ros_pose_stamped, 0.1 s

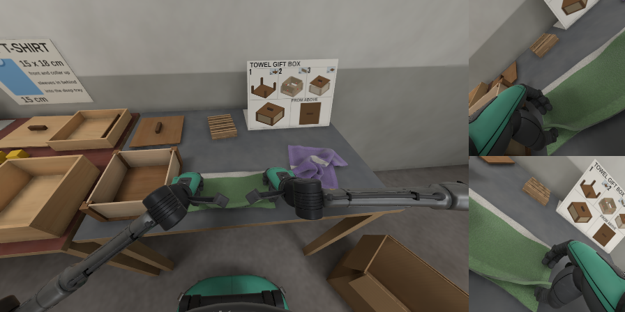R 401 -134 30, 10 1 -99, 99 2 10, 43, tips 15 18 124, 24 76 126, 7 76 125, -10 41 66, -21 39 59. L 394 101 28, 10 0 -100, -100 -1 -10, 32, tips 15 -23 124, 23 -71 125, 6 -71 125, -10 -40 66, -21 -39 59. Base. Head -3 40. Camera 141 -4 489, 67 -3 -74, -4 -100 1
right_pose: {position: {x: 0.4008, y: -0.1337, z: 0.0303}, orientation: {x: 0.700, y: 0.712, z: 0.040, w: 0.031}}
right_gripper: {position: 0.0426}
right_thumb: {thumb_x: 0.0150, thumb_y: 0.0180, thumb_z: 0.1244}
right_index: {index_x: 0.0237, index_y: 0.0755, index_z: 0.1256}
right_middle: {middle_x: 0.0066, middle_y: 0.0758, middle_z: 0.1248}
right_ring: {ring_x: -0.0102, ring_y: 0.0405, ring_z: 0.0656}
right_little: {little_x: -0.0213, little_y: 0.0386, little_z: 0.0593}
left_pose: {position: {x: 0.3938, y: 0.1006, z: 0.0282}, orientation: {x: -0.709, y: 0.703, z: -0.036, w: 0.033}}
left_gripper: {position: 0.0325}
left_thumb: {thumb_x: 0.0148, thumb_y: -0.0234, thumb_z: 0.1240}
left_index: {index_x: 0.0233, index_y: -0.0708, index_z: 0.1250}
left_middle: {middle_x: 0.0063, middle_y: -0.0708, middle_z: 0.1251}
left_ring: {ring_x: -0.0096, ring_y: -0.0401, ring_z: 0.0658}
left_little: {little_x: -0.0214, little_y: -0.0392, little_z: 0.0592}
base: {forward: 0.0000, left: 0.0000, turn_left: 0.000}
head: {pan: -0.045, tilt: 0.700}

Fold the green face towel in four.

right_pose: {position: {x: 0.4009, y: -0.1338, z: 0.0310}, orientation: {x: 0.700, y: 0.712, z: 0.040, w: 0.031}}
right_thumb: {thumb_x: 0.0154, thumb_y: 0.0176, thumb_z: 0.1241}
right_index: {index_x: 0.0237, index_y: 0.0754, index_z: 0.1256}
right_middle: {middle_x: 0.0066, middle_y: 0.0759, middle_z: 0.1247}
right_ring: {ring_x: -0.0102, ring_y: 0.0406, ring_z: 0.0660}
right_little: {little_x: -0.0209, little_y: 0.0386, little_z: 0.0592}
left_pose: {position: {x: 0.3929, y: 0.1006, z: 0.0299}, orientation: {x: -0.709, y: 0.703, z: -0.036, w: 0.033}}
left_gripper: {position: 0.0329}
left_thumb: {thumb_x: 0.0150, thumb_y: -0.0235, thumb_z: 0.1241}
left_index: {index_x: 0.0235, index_y: -0.0712, index_z: 0.1250}
left_middle: {middle_x: 0.0063, middle_y: -0.0709, middle_z: 0.1250}
left_ring: {ring_x: -0.0097, ring_y: -0.0402, ring_z: 0.0650}
left_little: {little_x: -0.0213, little_y: -0.0386, little_z: 0.0589}
base: {forward: 0.0000, left: -0.0001, turn_left: 0.000}
